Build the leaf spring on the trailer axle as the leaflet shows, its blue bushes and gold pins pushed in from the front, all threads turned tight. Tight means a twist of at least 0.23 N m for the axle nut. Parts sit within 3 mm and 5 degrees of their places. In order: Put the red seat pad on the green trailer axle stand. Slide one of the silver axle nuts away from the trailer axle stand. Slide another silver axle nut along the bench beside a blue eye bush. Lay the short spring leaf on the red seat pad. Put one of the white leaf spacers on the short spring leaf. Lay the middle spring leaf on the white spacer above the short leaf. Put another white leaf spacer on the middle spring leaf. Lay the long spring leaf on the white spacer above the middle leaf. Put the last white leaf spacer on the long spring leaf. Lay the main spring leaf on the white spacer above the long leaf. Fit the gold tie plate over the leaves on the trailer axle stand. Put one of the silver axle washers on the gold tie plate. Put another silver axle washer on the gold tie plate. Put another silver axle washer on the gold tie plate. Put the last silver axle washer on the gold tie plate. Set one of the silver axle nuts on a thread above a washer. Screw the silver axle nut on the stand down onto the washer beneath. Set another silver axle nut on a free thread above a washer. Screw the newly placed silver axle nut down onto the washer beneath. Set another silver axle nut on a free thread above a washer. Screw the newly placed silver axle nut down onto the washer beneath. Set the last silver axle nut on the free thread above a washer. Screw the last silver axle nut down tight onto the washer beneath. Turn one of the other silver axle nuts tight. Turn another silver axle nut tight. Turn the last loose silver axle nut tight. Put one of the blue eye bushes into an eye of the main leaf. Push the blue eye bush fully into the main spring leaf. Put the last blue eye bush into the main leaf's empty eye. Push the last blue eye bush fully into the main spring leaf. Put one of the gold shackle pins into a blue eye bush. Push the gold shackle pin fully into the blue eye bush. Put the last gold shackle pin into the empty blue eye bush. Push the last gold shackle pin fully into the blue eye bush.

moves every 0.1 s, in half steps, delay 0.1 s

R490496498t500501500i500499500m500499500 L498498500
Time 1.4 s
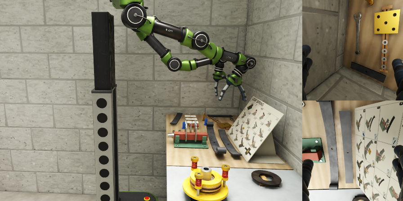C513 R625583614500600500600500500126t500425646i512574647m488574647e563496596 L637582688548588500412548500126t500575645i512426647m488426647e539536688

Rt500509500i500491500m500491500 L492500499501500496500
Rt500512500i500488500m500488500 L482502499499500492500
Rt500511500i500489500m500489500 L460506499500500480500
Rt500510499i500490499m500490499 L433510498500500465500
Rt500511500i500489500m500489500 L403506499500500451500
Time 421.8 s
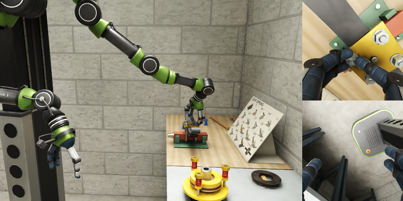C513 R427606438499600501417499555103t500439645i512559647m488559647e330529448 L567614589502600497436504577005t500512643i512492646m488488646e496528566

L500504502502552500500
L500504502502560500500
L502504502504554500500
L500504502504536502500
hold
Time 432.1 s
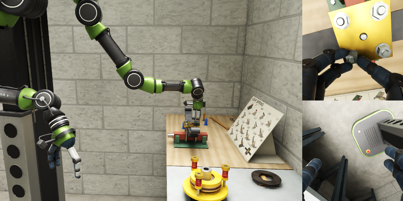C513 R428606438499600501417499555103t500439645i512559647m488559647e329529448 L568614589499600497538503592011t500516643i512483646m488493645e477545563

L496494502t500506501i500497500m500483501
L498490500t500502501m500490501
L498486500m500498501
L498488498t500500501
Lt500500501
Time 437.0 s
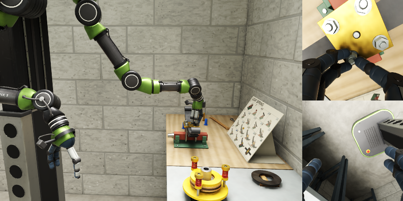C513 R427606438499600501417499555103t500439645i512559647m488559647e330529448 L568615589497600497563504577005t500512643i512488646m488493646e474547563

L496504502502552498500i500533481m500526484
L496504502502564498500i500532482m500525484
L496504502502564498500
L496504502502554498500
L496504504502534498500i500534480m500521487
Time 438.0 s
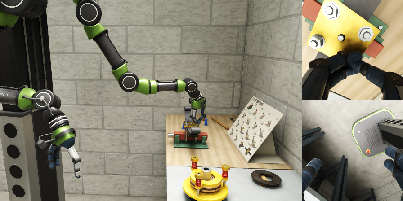C513 R428605438499600501417499555103t500439645i512559647m488559647e330529448 L569614590498600499591503540000t500503638i512506638m488505639e470549565

Lt500514507i500490509m500491508
Lt500506505i500492506m500492506
L492506492t500508504i500490504m500490505
L492504494t500510503i500483504m500482505
L492502494t500514504i500477504m500476505
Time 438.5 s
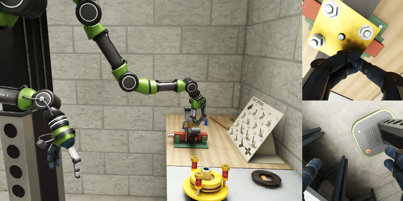C513 R427606438499600501417499555103t500439645i512559647m488559647e330529448 L569614590498600499592502540000t500507642i512503642m488504641e470549565

Lt500515504i500476505m500476506
Li500474506m500473506
Li500473506m500472506
Lt500501500i500472506m500469506
L479500489i500470507m500467507
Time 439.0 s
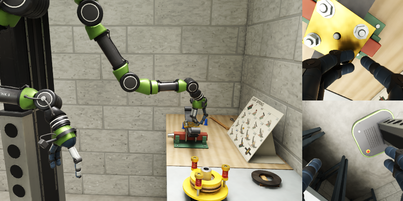C513 R428605439499600501417499555103t500439645i512559647m488559647e329528448 L570614591499600499592502540010t500522645i512494641m488496641e470549565

L477496487i500468507m500464507
L475490487i500466507m500462507
L473488485i500464507m500459506
Li500463507m500457506
Li500469504m500460504
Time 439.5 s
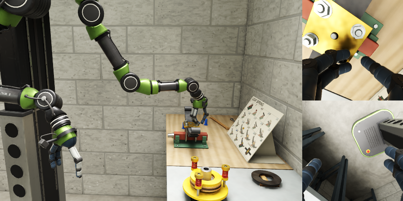C513 R428605439499600500417499555103t500439645i512559647m488559647e329528449 L571612591499600500592501540021t500522645i512482645m488487643e469549565

Li500502500m500497501
Li500519498m500520499
Li500523497m500525499
Lm500518498
hold
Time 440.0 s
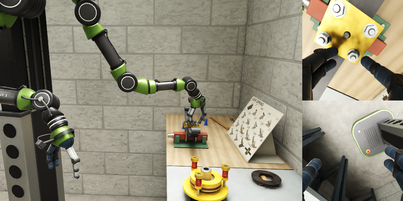C513 R427606438499600501417499555103t500439645i512559647m488559647e329529448 L567612589497600499592503540034t500522645i512472648m488470648e469550565

L498498502
L498496502
L500498502
hold
hold
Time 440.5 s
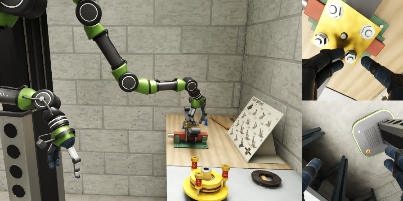C513 R427605438499600501417499555103t500439645i512559647m488559647e329529448 L568612589497600498592503540026t500522645i512479646m488478647e469549565

hold
hold
L498498498500480500500
L496498498500454500500
L496498498500418500500
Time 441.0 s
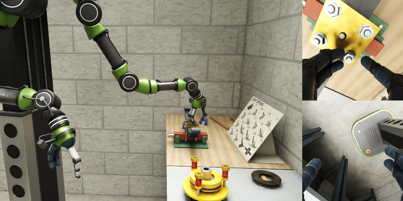C513 R428606438499600501417499555103t500439645i512559647m488559647e330529448 L568613590497600498591503542026t500522645i512479646m488478647e470549565

L496498500500390500500
L496498500500372500500
L498496502502366500500
L498498502502366500500
L498498502502376500500
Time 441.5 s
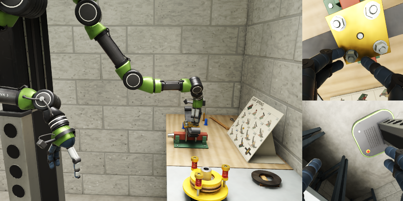C513 R428606438499600501417499555103t500439645i512559647m488559647e330529448 L568613589499600496538504592026t500522645i512479646m488478647e477545563

L496504500502406500500
L496510500500442500500t500496500i500504500m500504500
L496510500500472500500t500495500i500505500m500505500
L498506500m500505500
Lt500495500i500505500m500505500
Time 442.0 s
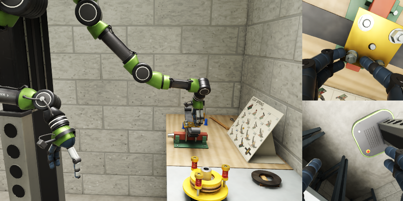C513 R428606438499600501417499555103t500439645i512559647m488559647e329529448 L568614590501600497477503597021t500519645i512481646m488481647e488537564

Lt500496500i500499500m500505500
Lt500498500i500499500m500505500
Lt500501500m500505500
Lt500501500m500505500
Lm500505500
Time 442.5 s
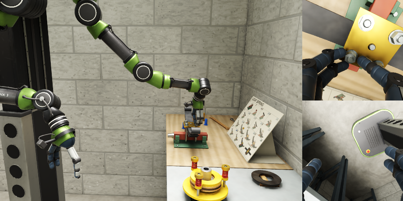C513 R427606438499600501417499555103t500439645i512559647m488559647e330529448 L568614590501600497475503597015t500516645i512481647m488488647e489536564

Lm500505500
Lt500497499i500504499m500503499
Lt500494498i500506498m500504498
Lt500493498i500506498m500505497
Lt500494498i500505498
Li500506499m500505498
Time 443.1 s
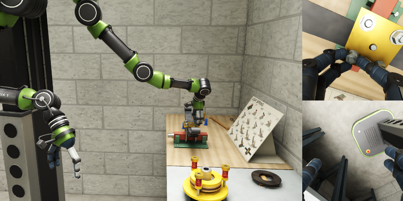C513 R428606438499600501417499555103t500439645i512559647m488559647e330529448 L568614590501600497475503597008t500514644i512484646m488493646e489536563

Lt500494498i500506498m500506497
Li500507498
Lt500493498m500507497
Lt500492497i500508497m500508497
hold
Lt500491496i500509497m500510496
L496498500t500495498i500505498m500505498
L496494500t500500501i500500501m500499500
L496492500t500502500i500498500m500498500
Lt500503500i500497500m500497500
Lt500504500i500496500m500496500
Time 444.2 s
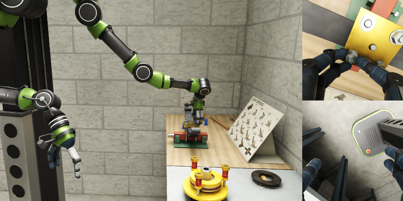C513 R428606438499600501417499555103t500439645i512559647m488559647e329529448 L568614590501600497475504597010t500514645i512483647m488491647e488537564

Lt500506500i500495500m500490500
Lt500505501i500497500m500487500
Lt500504501i500499500m500491500
L500492500i500501500m500496500
L498486500
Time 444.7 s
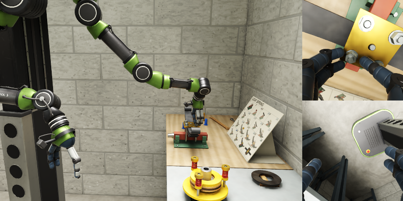C513 R427606438499600501417499555103t500439645i512559647m488559647e329529448 L567614590501600497475504597024t500520645i512478647m488479646e488537564

L498484500t500501500
hold
hold
hold
hold
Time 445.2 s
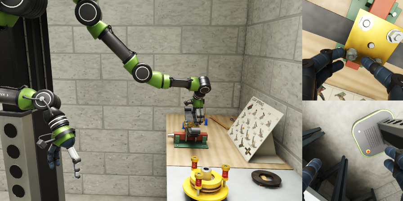C513 R428606438499600501417499555103t500439645i512559647m488559647e329529448 L568612590501600497475504597026t500522645i512479647m488479647e487537563

hold
L498498498
L496496496
L494496496
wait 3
L498500500
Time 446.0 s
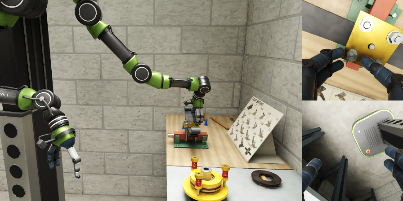C513 R428606438499600501417499555103t500439645i512559647m488559647e329529448 L567612589501600497475504597026t500522645i512479647m488479647e487538563

L498506498
L498512498500498500500
L496516498
hold
L496506500
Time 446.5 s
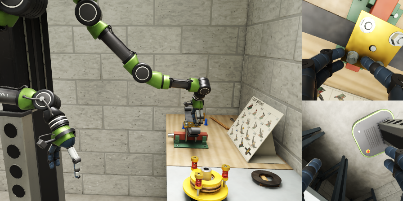C513 R428606438499600501417499555103t500439645i512559647m488559647e329529448 L567614589501600497475504597026t500522645i512479647m488479647e487537563

hold
Lt500496500i500504500m500504500
Li500505500m500505500
Lt500496500i500505500m500505500
Lt500498500i500505500m500505500
Lt500501500i500505500m500505500
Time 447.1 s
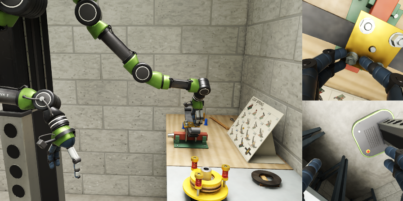C513 R428606438499600501417499555103t500439645i512559647m488559647e330529448 L567614589501600497475503597019t500519645i512483647m488483647e488537563

Li500505500m500505500
Li500501500m500505500
Lt500496499i500503499m500503499
Lt500493498i500504498m500503498
Lt500493498i500505498m500504498
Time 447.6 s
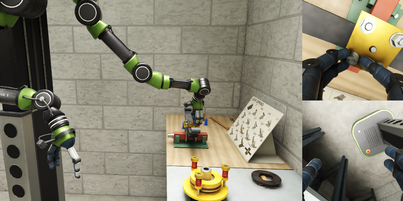C513 R428606438499600501417499555103t500439645i512559647m488559647e330529448 L567614589501600497475503597015t500519645i512487647m488488647e488537563

Lt500495498i500505498m500504498
Lt500495498i500505498m500505498
Li500505498m500506498
Lt500494498i500506498
Lm500507498
Lt500493498i500507498m500508497
Lt500492497
Lt500491497i500508497m500510496
Lt500490496i500509496
L498500500500504500500t500489496i500510496m500511496
L498502500500508500500m500512495
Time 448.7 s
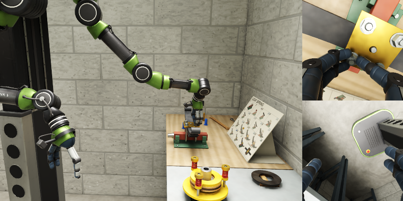C513 R428606438499600501417499555103t500439645i512559647m488559647e329529448 L567614589501600497475504597007t500514644i512490646m488489646e487537563

L498504500500524500500t500488495i500511495m500513495
L498504500500544500500
L498504502502558500500t500486494i500513495m500513494
L498504502502558500500
L496504502502544500500t500485493i500515493m500513494
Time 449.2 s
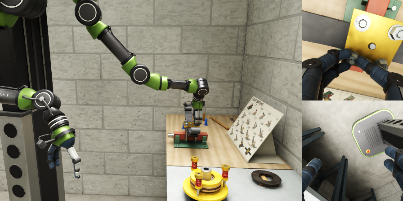C513 R427606438499600501417499555103t500439645i512559647m488559647e330529448 L567615589501600496494504600007t500514644i512489646m488490646e484540563

L496504502500526500500
Lt500483492i500518492m500513494
hold
L494504500t500482491i500520491m500514493
L494504500502502502500
